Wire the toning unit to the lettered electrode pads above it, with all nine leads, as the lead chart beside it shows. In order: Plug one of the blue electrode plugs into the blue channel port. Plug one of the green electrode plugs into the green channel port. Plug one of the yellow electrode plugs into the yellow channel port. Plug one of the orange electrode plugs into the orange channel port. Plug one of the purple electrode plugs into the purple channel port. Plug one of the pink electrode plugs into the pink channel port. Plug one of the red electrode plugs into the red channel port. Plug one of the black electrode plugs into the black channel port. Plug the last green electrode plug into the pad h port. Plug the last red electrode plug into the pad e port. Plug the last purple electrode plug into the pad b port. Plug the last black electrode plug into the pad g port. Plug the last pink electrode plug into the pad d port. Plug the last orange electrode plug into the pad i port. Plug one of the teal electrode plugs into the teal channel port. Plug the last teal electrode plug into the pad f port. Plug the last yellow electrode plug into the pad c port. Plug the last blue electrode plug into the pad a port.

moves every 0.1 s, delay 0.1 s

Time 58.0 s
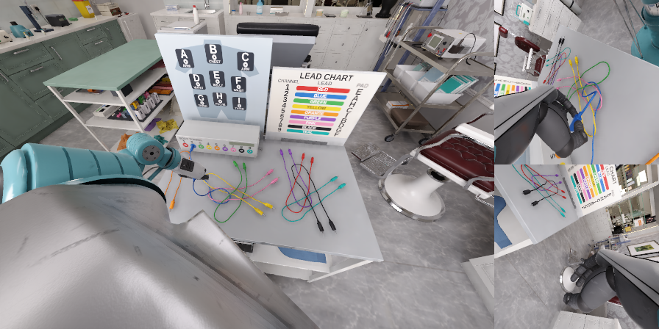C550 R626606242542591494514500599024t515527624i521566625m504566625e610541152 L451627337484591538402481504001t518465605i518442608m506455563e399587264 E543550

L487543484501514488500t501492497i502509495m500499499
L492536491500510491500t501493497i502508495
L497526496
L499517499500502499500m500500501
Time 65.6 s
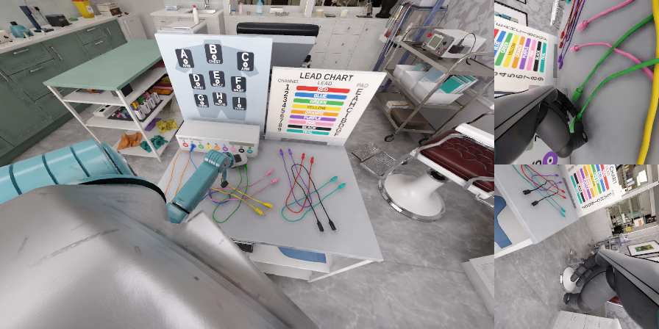C550 R626607242542591494514500599024t515527624i521566625m504566625e610541152 L486652377475585546412500452001t518465606i519442607m506456569e441612283 E543550

hold
L497495500499501501500m500500497
L493480501498503501500e492498506
L485465502497506503500t502485492i503515491m500500497
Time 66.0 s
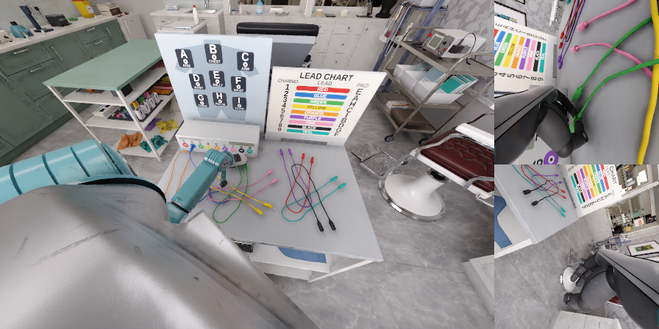C550 R626606242542591494514500599024t515527624i521566625m504566625e610541152 L485650376475585546412499453001t518465606i519443608m506456565e440612283 E543550

L475458503493511506500t501489494i502511493
L464459504490516508500t502487493i503513492m500499498
L455465505490518509500t502486492i503514491
L449478506490518511500t502484491i504516489e462469526
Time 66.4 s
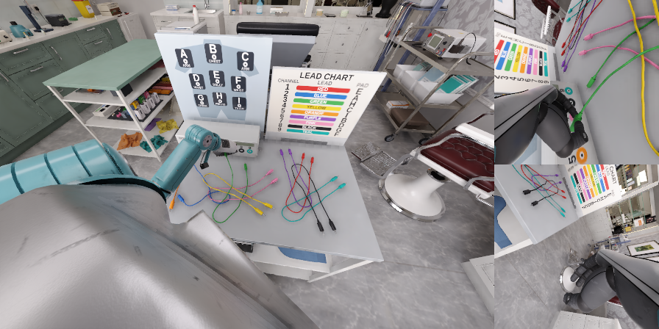C550 R626606242542591494514500599024t515527624i521566625m504566625e610541152 L473633378475587542405487471001t518466606i518443608m506456563e428606294 E543550

L446494508490518512500t502482490i504518488m500499500e469471521
L447510510491518512500e476474517
L454524512493517512500
L464529512494515512500
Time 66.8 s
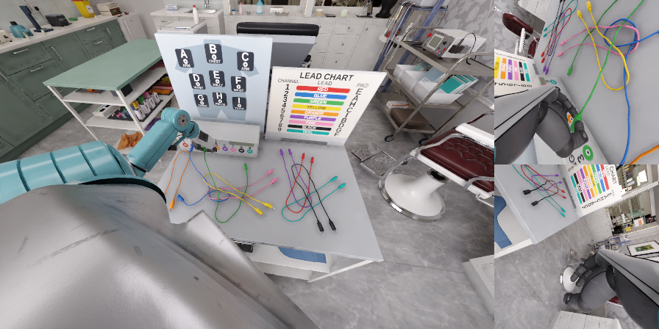C550 R626606242542591494514500599024t515527624i521566625m504566625e610541152 L450633381471588537405469500002t518465606i519443608m506455562e413593303 E543550

L476528513496511510500
L487521511498507506500
L495511506
L499502501500501501500t502483490i504517488
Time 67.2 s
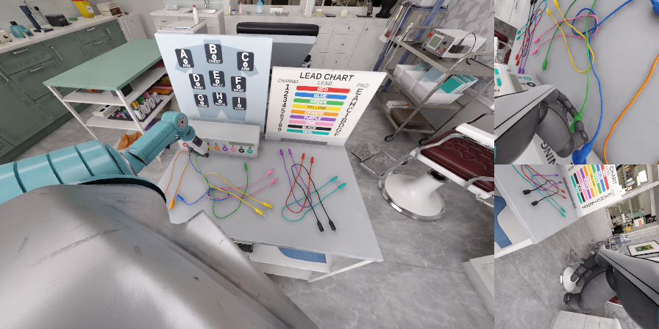C550 R626607242542591494514500599024t515527624i521566625m504566625e610541152 L441643386466586537410458515002t518465606i519443608m506455563e413589309 E543550

Lt501487493i503513491m500500499
Lt500492496i502510494
Lt500493497i502509495
hold
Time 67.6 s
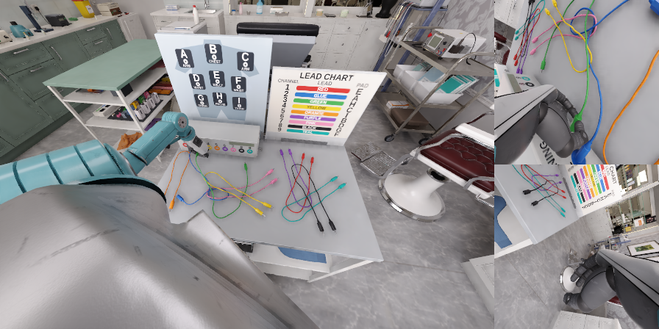C550 R626606242542591494514500599024t515527624i521566625m504566625e610541152 L441643386466586538411458516002t518466606i518443608m506455562e413589309 E543550

L501500501m500500501
hold
hold
hold
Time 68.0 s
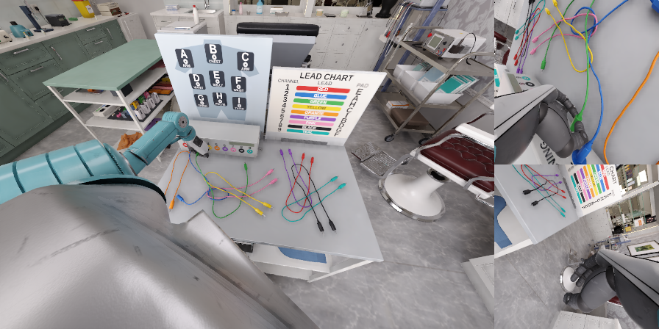C550 R626606242542591494514500599024t515527624i521566625m504566625e610541152 L441643386466586538411458516002t518466606i519443608m506455562e413589309 E543550

L502498502
L503496505
L503496506
L502498505
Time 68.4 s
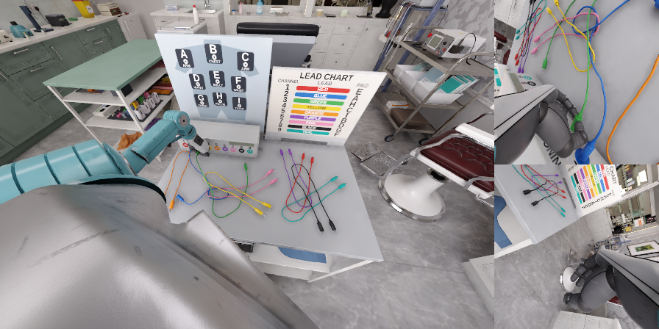C550 R626606242542591494514500599024t515527624i521566625m504566625e610541152 L442642388466586538411458516002t518466606i519443608m506455563e413588310 E543550

L501500504
L500500504
L500501504
L501502502
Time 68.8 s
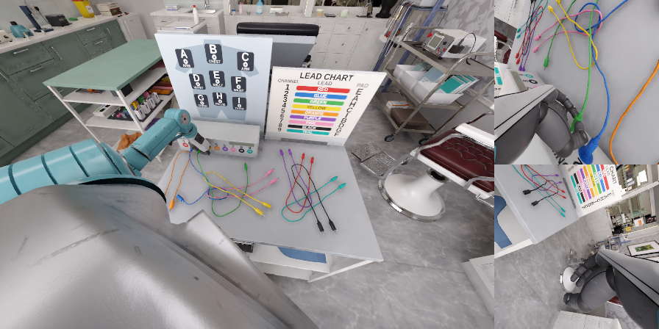C550 R626606242542591494514500599024t515527624i521566625m504566625e610541152 L442642389466586538411458516002t518466606i519443608m506455563e415588312 E543550

L501502501
L501502501
L501502501
L501501502t501490495i502510493
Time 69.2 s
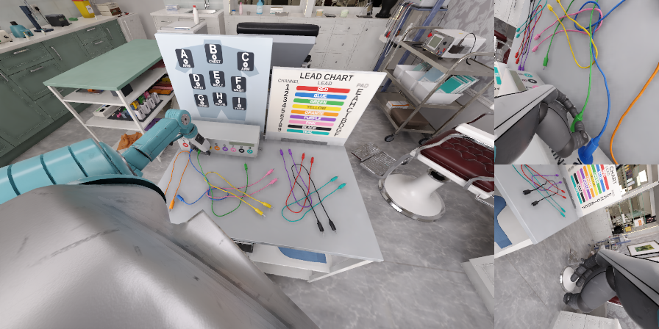C550 R626606242542591494514500599024t515527624i521566625m504566625e610541152 L442643390466586538411458516003t519466606i519443608m506455563e415588313 E543550

L500500503501502500500t500488494i502512492
L499499504502503500500t500486492i502513491
L499499504503503499500t500484491i502515490
L499499505503504499500t500482490i501516489
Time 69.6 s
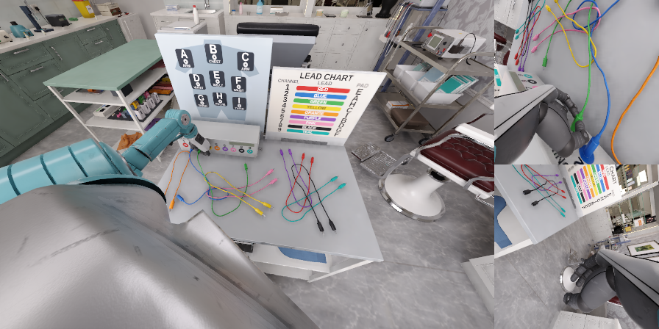C550 R626606242542591494514500599024t515527624i521566625m504566625e610541152 L442643391467586540411458517002t520466606i520443607m506455563e415588313 E543550

Li503517489
Li504517488
Lt500482490
hold
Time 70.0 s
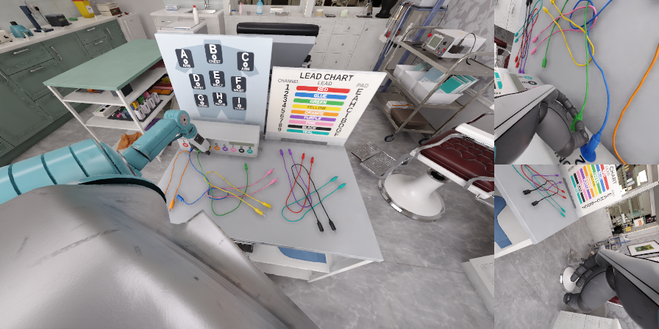C550 R626606242542591494514500599024t515527624i521566625m504566625e610541152 L442643391469585543411458519002t519466606i519443607m506455563e415588312 E543550

hold
hold
L498498506
L497497509
L497497511501500500500
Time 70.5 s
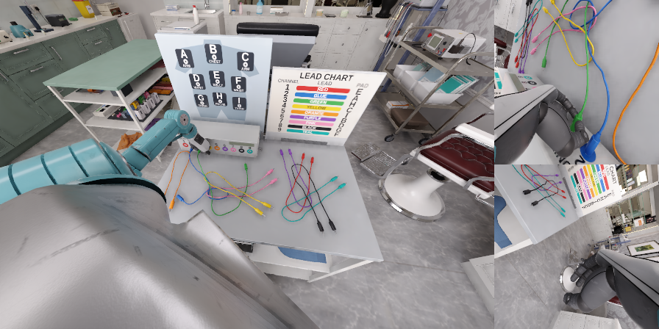C550 R626606242542591494514500599024t515527624i521566625m504566625e610541152 L442643391469585542411458519002t519466606i519443607m506455563e415588313 E543550

L498497512
L500497513
L500497512
hold
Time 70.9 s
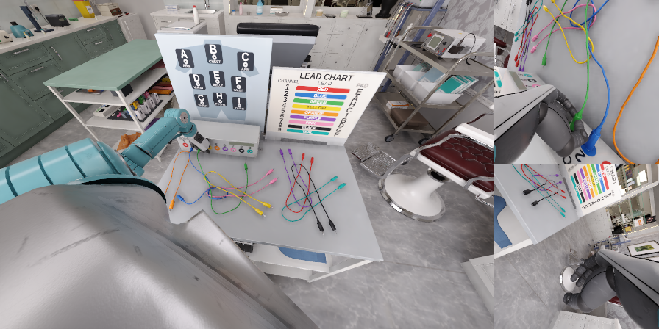C550 R626606242542591494514500599024t515527624i521566625m504566625e610541152 L442643394469585542411458520001t519464605i518442608m506455563e416587315 E543550

hold
hold
L499498504t500491496i502510495
L500499499t499500500i500501500
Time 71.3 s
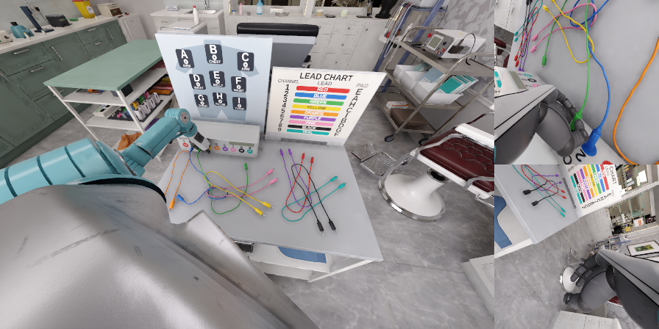C550 R626606242542591494514500599024t515527624i521566625m504566625e610541152 L442643394469585542412458520001t520464605i518442607m506455563e416587315 E543550

L500500498t500501500i500499500
L500500499t500502500
Lt501502500i500499499
L500499499t500503500i500498499
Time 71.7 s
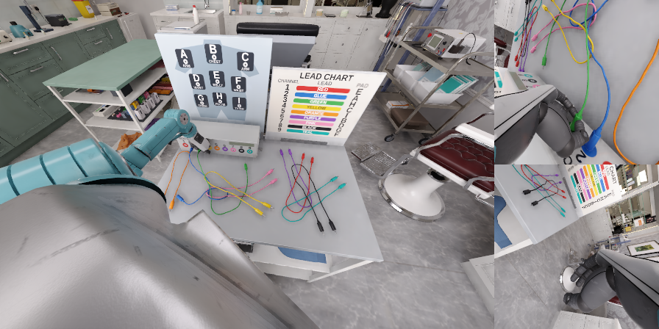C550 R626606242542591494514500599024t515527624i521566625m504566625e610541152 L442643393469585543411458519004t519466605i518440608m506455563e415587313 E543550

L502492496t499507501i499493500m500501504
L506485491t498506501i499492500m500502507
L511481482t498503501i499495500m500502507
L515480472500502500500i500499500m500500507e490504483
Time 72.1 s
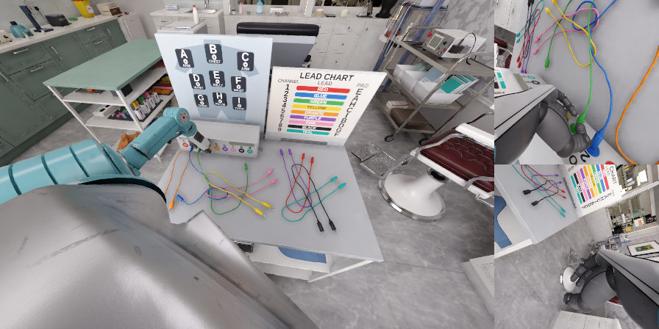C550 R626606242542591494514500599024t515527624i521566625m504566625e610541152 L443640391469585543411458519012t519472606i518434608m506456566e414587312 E543550

L519482463502513499500i500501500m500500505
L523485457505525497500
L527488452506531496500
L530490450505533495500m500500501
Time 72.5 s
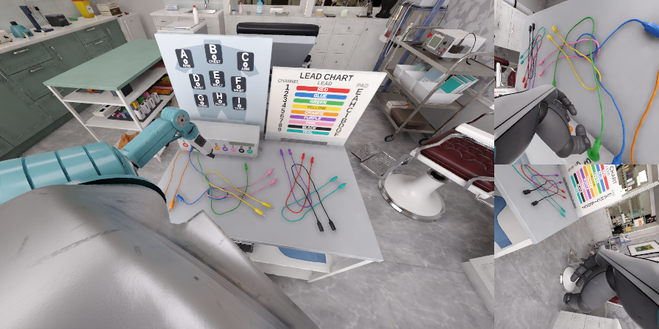C550 R626607242542591494514500599024t515527624i521566625m504566625e610541152 L452632376479583552416458534013t518472606i517433608m506457573e408588303 E543550

L534493450503533494500e491502479
L537494451502532494500e496503485
L539496453500532493500e499502494
L541498455498532493500e502500504
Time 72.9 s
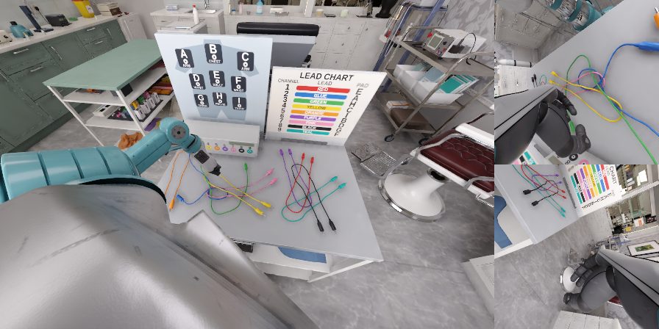C550 R626606242542591494514500599024t515527624i521566625m504566625e610541152 L467628355513580559437461567012t518472606i517433608m506457574e403589293 E543550

L544499459496532494500e508501517
L546500464493532494500e517502528
L547502470491533495500e527505537
L546504476490533497500e539508541
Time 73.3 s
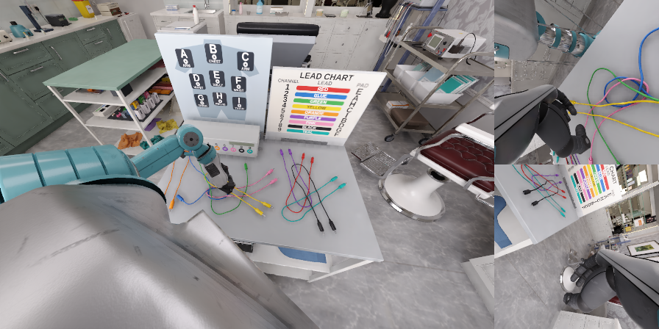C550 R626606242542591494514500599024t515527624i521566625m504566625e610541152 L487627337544580541471470591012t518472606i517433608m506457574e407589299 E543550

L544507482488532500500e551511541
L542508488488531502500e561511537
L538510492488531504500e565504535
L533512495488530506500e562494533
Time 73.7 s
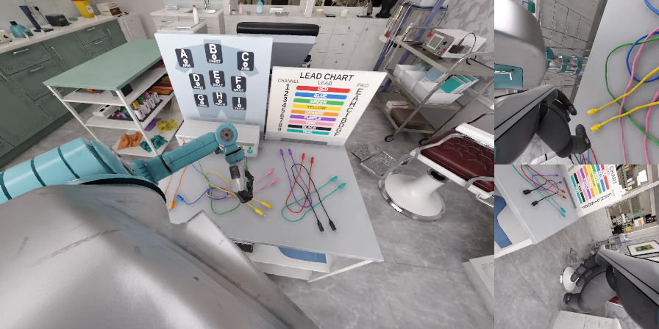C550 R626606242542591494514500599024t515527624i521566625m504566625e610541152 L507630327556583502517486598012t518472606i517433608m506457574e427593316 E543550

L526517497492521505500e547490525
L519520498497511503500e529492515
L510515498e513496506
hold
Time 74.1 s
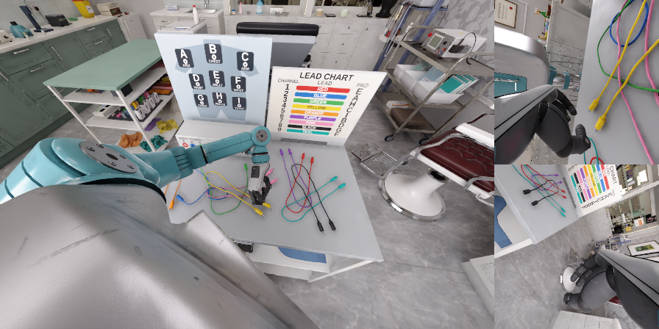C550 R626606242542591494514500599024t515527624i521566625m504566625e609541152 L518637324546585474548500588012t518472606i517433608m506457574e448591327 E543550

hold
hold
hold
L504514504
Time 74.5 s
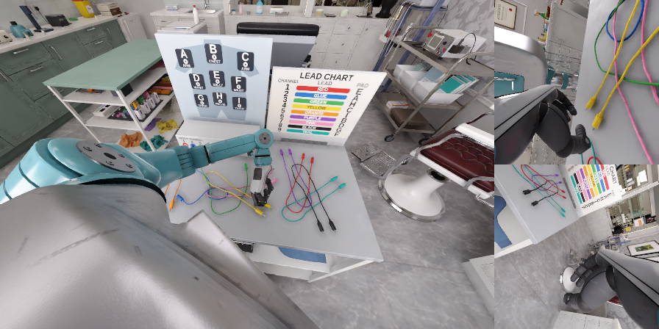C550 R626606242542591494514500599024t515527624i521566625m504566625e610541152 L519638324546585475548500588012t518472606i517433608m506457574e449590327 E543550

L508526507499499500500
L507525505
L502517501
L498511498
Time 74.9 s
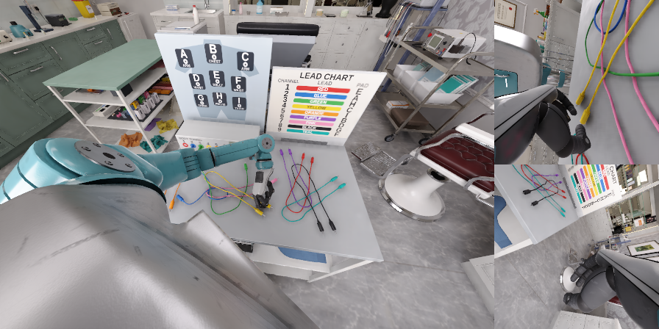C550 R626606242542591494514500599024t515527624i521566625m504566625e609541152 L521646325546585474547501588012t518472606i517433608m506457574e454592326 E543550

L497508496
L498506496
L499505497
L499505498
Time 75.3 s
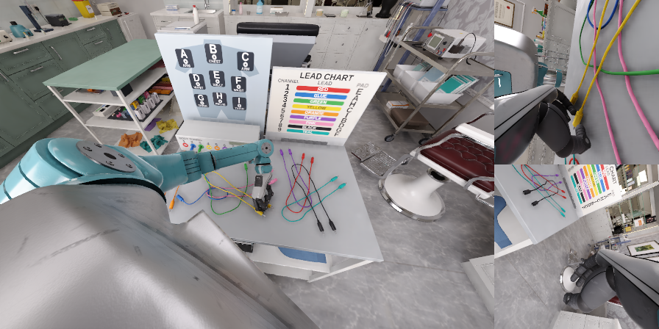C550 R626606242542591494514500599024t515527624i521566625m504566625e610541152 L520650324547585474547501588012t518472606i517433608m506457574e453593325 E543550

L499505499
hold
Lt500501500
hold
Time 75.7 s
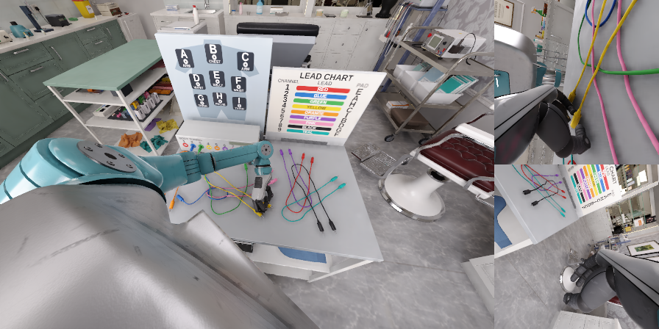C550 R626606242542591494514500599024t515527624i521566625m504566625e610541152 L520651324547585474547501588012t517472606i517433607m506457574e453594325 E543550

Li500500501
hold
hold
Lt500496501i500504501
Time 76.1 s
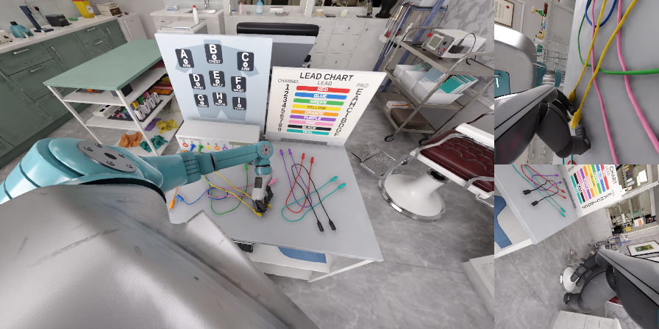C550 R626606242542591494514500599024t515527624i521566625m504566625e610541152 L520651324547585474547501588012t517473606i517434607m506457574e453594324 E543550

hold
hold
Lt501497500i501505501
hold
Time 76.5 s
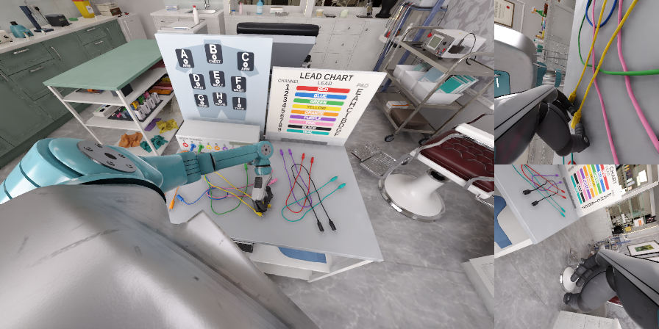C550 R626606242542591494514500599024t515527624i521566625m504566625e610541152 L520651324547585474547501588008t517469607i518436607m506457574e453594325 E543550

Lt501498500i501505501
Lt500498500i500505500
Lt500498500i500505500
Lt501497498i501504498m500500499
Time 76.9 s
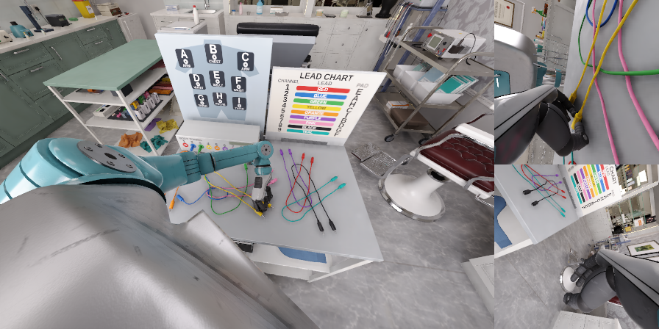C550 R626606242542591494514500599024t515527624i521566625m504566625e610541152 L520651324547585474547501588003t517467607i518441608m506457574e453594325 E543550

Lt502490494i502510494m500500497
Lt503483490i504516490
Li503516490m500500497
Lt502482490i504518490m500500497
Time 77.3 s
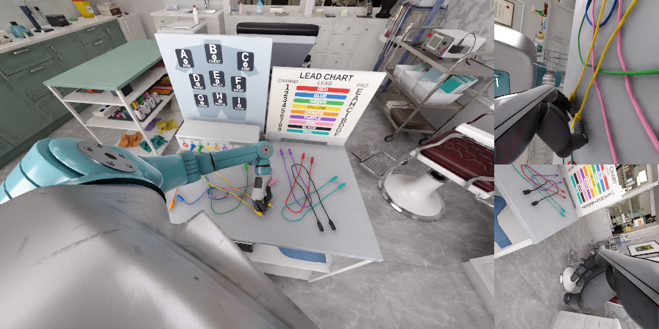C550 R626606242542591494514500599024t515527624i521566625m504566625e610541152 L520651324547585474547501588002t518466605i518442607m507457572e453594324 E543550

Lm500500497
Lt502482490m500500497
Lm500500497
hold
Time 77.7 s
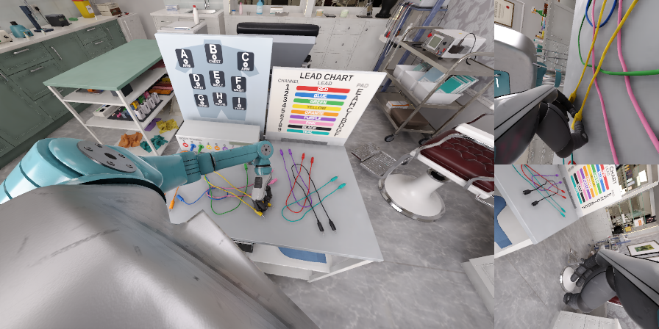C550 R626606242542591494514500599024t515527624i521566625m504566625e610541152 L520651324547585474547501588002t518466606i518442607m507457567e453594325 E543550

L499497501i504518489m500500497
L497482502
L495463503501498499500i504517489m500499497
L490450505504492498500t501486492i503513492
L484445506506486498500t501484490i503515490
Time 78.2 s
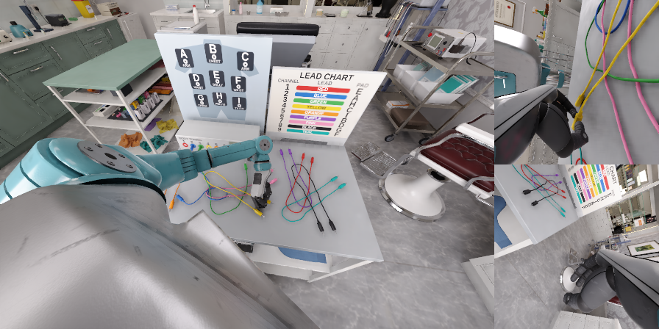C550 R626606242542591494514500599024t515527624i521566625m504566625e609541152 L519643324547585476546500589002t518466606i518442608m507456564e449592326 E543550

L480444508508480498500t502482489i504517489m500499499
L477445510509476499500t502481489i504517488
L474447512510474500500
L471451515510473501500
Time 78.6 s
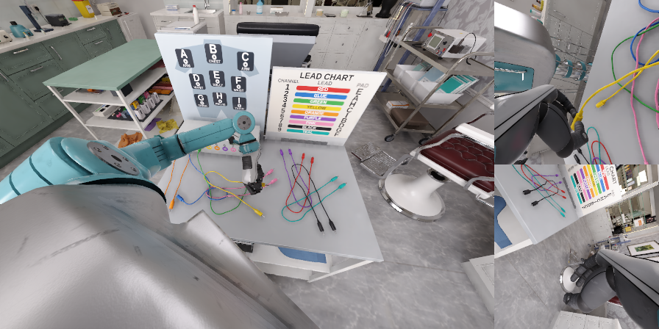C550 R626606242542591494514500599024t515527624i521566625m504566625e610541152 L511620329552585501520487597002t518466606i518443608m507455563e430582328 E543550

L468458519509472502500
L467466521508472502500e456449492
L468478523507474503500e468475484
L469489525505476504500e480504479
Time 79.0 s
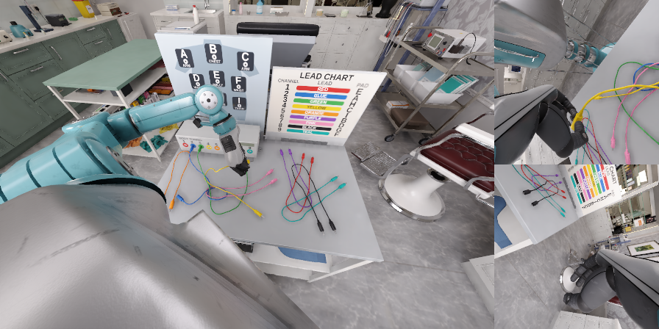C550 R626606242542591494514500599024t515527624i521566625m504566625e610541152 L497601338542584533480473594002t518466606i518442608m507455562e409562326 E543550

L465501530504474505500
L461513535504472506500
L461523536503472505500
L463531536501474505500
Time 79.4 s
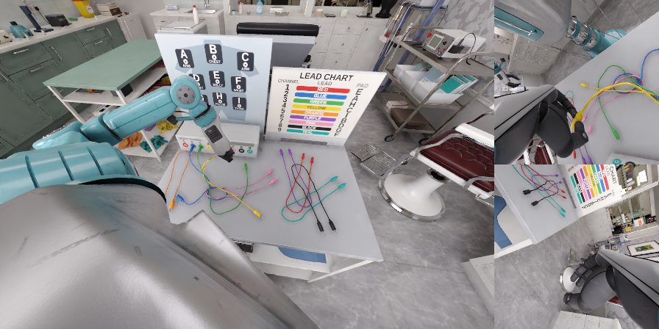C550 R626607242542591494514500599024t515527624i521566625m504566625e610541152 L481601351520584551449464578002t518466606i518442608m507455562e402567317 E543550

L466537535500475505500
L469541534499475504500
L472543532499475504500
L474545532498475503500
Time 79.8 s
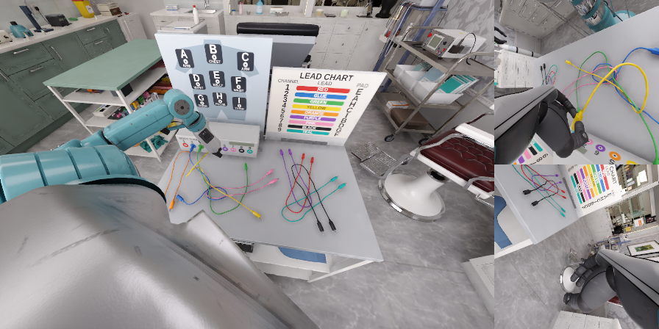C550 R626607242542591494514500599024t515527624i521566625m504566625e610541152 L466615366494584554426460554002t518466606i518442608m507455562e401573310 E543550

L476545531498475503500
L479544530497474502500
L484539527498480501500
L490533522499490501500
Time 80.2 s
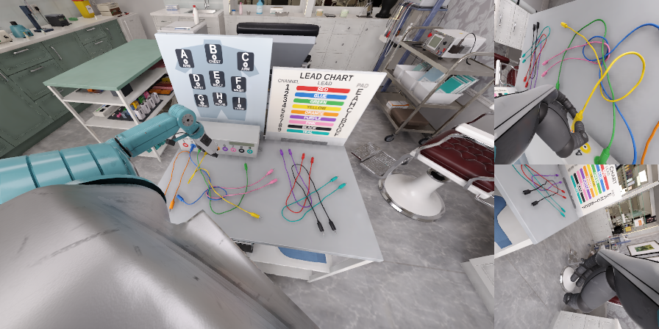C550 R626607242542591494514500599024t515527624i521566625m504566625e610541152 L454634379472585544412459524002t518466606i518442608m507455562e405578312 E543550

L495521514
L498509505
Lt501482490
L501501500t500486493i503514491
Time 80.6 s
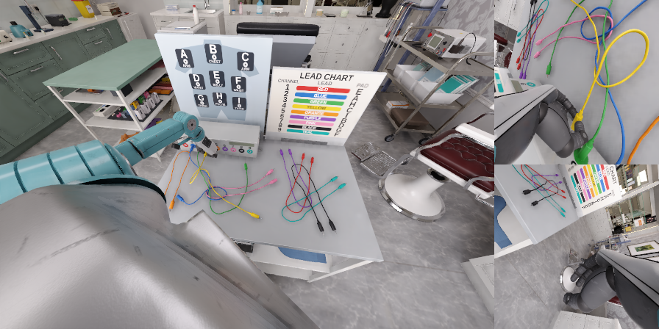C550 R626607242542591494514500599024t515527624i521566625m504566625e610541152 L451643386467586540411458516002t518466606i518442608m507455562e409581314 E543550

Lt500491495i502510493m500500499
Lt500493496i502509495
hold
hold
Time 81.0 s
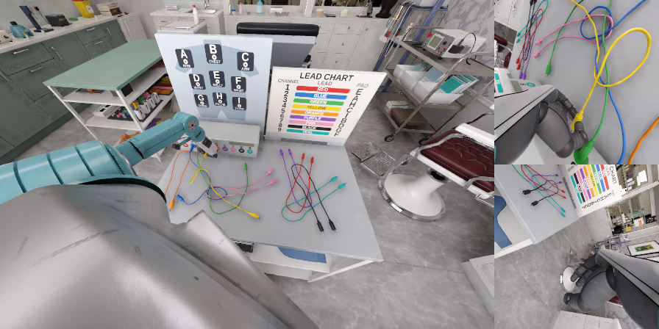C550 R626607242542591494514500599024t515527624i521566625m504566625e610541152 L451643386467585540411458516002t518466606i518443608m507455562e410581314 E543550

L501498502
L502497505
L501498506
L501500505
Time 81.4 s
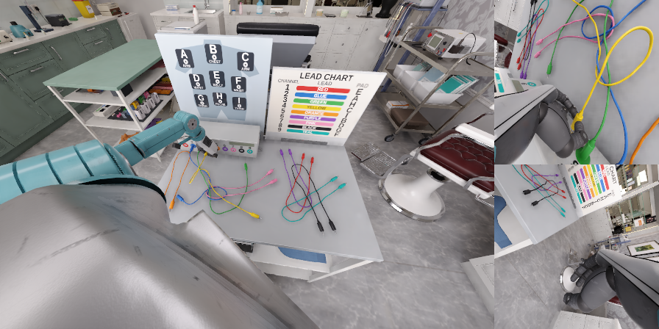C550 R626607242542591494514500599024t515527624i521566625m504566625e610541152 L451643387467585540411458516002t518466606i519443608m507455562e410581315 E543550

L501500504
L501500504
L501500503
L501501502
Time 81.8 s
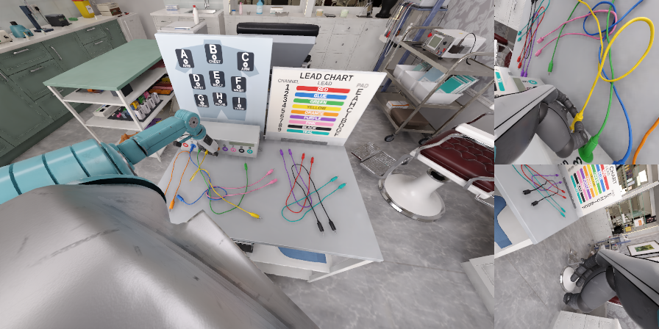C550 R626607242542591494514500599024t515527624i521566625m504566625e610541152 L452643389467585540411458516002t518466606i519443608m507455562e412581316 E543550

L501502501
L501503501
hold
L501502501501500500500t500490495i502510493m500500501
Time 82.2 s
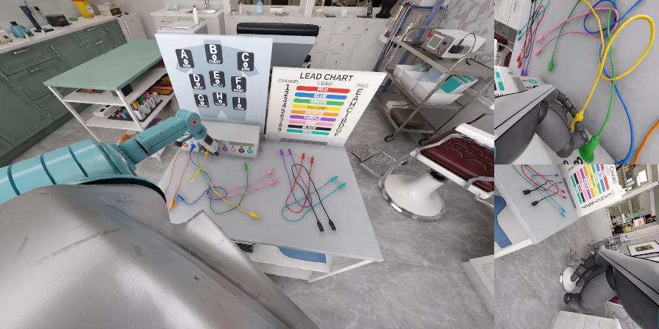C550 R626607242542591494514500599024t515527624i521566625m504566625e610541152 L452643389467585540411458516002t518466606i519443608m507455562e412581317 E543550

L500500502502501500500t500488494i502512492
L499499503502501500500t500486493i502513491
L500499504502502499500t500485492i501515491
L500499505503502499500t501483491i503516489
